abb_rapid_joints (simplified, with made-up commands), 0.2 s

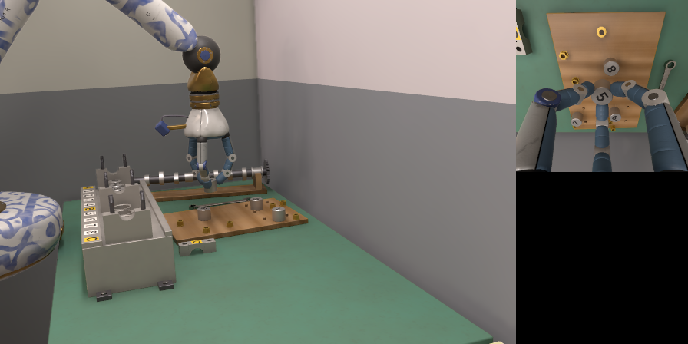R joints -5 30 -3 102 4 48 -63, 526 25 102, 1 2 -100, 46 89 2, 23, tips 0 -19 147, 17 10 146, -16 10 146. Torso joints 458. Base. Camera 306 -1027 353, 29 93 -22, 95 -30 -4
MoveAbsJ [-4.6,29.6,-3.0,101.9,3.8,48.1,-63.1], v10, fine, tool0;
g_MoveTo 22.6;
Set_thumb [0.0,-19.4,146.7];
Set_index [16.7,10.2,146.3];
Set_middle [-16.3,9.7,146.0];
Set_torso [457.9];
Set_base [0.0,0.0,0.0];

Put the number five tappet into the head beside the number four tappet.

MoveAbsJ [-0.2,21.7,-1.5,107.7,4.1,50.8,-71.8], v300, fine, tool0;
g_MoveTo 7.6;
Set_thumb [0.0,-9.0,141.8];
Set_index [3.4,1.8,139.4];
Set_middle [-4.8,2.8,140.1];
